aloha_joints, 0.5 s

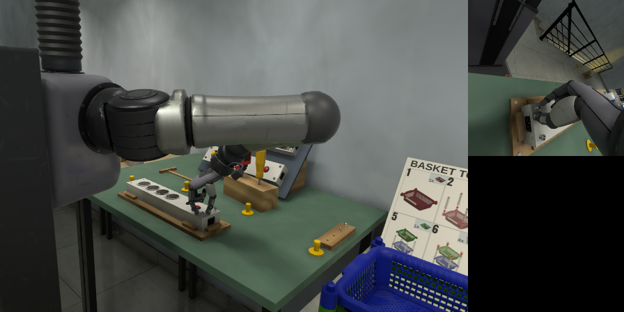R joints 102 59 60 119 -61 -54 -74, 355 -98 66, 5 -5 -100, -44 90 -7, 7, tips 13 25 105, 13 54 106, 5 37 60, -9 35 53. Torso joints 762. Base. Camera -343 -532 433, 86 43 -26, 46 -89 5
[1.777, 1.036, 1.039, 2.074, -1.067, -0.947, -1.291, 0.09, 0.013, 0.025, 0.105, 0.013, 0.054, 0.106, 0.005, 0.037, 0.060, -0.009, 0.035, 0.053, 0.762, 0.000, 0.000, 0.000]

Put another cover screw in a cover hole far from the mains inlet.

[1.811, 1.071, 1.045, 2.078, -1.048, -0.974, -1.275, 0.12, 0.013, 0.024, 0.105, 0.012, 0.055, 0.106, 0.005, 0.037, 0.062, -0.009, 0.034, 0.055, 0.762, 0.000, 0.000, 0.000]
